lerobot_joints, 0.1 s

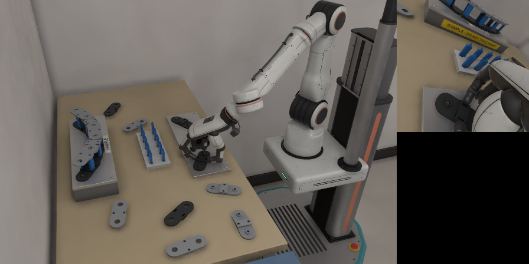R joints -25 -8 131 -61 51 74, 518 97 8, 3 -1 -100, 86 -51 4, 23, tips 24 35 154, 24 96 156, 9 64 89, -14 60 80, -31 59 72. Torso joints 354. Base. Camera 809 1116 828, -22 -81 -55, -96 27 0
{"j1.pos": -24.6, "j2.pos": -8.3, "j3.pos": 130.6, "j4.pos": -61.4, "j5.pos": 50.8, "j6.pos": 73.7, "grip.pos": 17, "thumb_x.pos": 23.8, "thumb_y.pos": 35.1, "thumb_z.pos": 154.2, "index_x.pos": 24.2, "index_y.pos": 95.7, "index_z.pos": 156.3, "middle_x.pos": 8.9, "middle_y.pos": 63.5, "middle_z.pos": 89.1, "ring_x.pos": -14.5, "ring_y.pos": 60.5, "ring_z.pos": 79.9, "little_x.pos": -31.0, "little_y.pos": 59.1, "little_z.pos": 72.4, "t1.pos": 354.1, "forward.pos": 0.0, "left.pos": 0.0, "turn_left.pos": 0.0}

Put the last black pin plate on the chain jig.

{"j1.pos": -24.7, "j2.pos": -8.2, "j3.pos": 130.7, "j4.pos": -61.6, "j5.pos": 50.7, "j6.pos": 74.0, "grip.pos": 20, "thumb_x.pos": 23.7, "thumb_y.pos": 31.5, "thumb_z.pos": 154.4, "index_x.pos": 24.2, "index_y.pos": 98.4, "index_z.pos": 156.6, "middle_x.pos": 8.9, "middle_y.pos": 63.6, "middle_z.pos": 89.0, "ring_x.pos": -14.8, "ring_y.pos": 60.9, "ring_z.pos": 79.6, "little_x.pos": -30.4, "little_y.pos": 58.8, "little_z.pos": 72.9, "t1.pos": 354.1, "forward.pos": 0.0, "left.pos": 0.0, "turn_left.pos": 0.0}
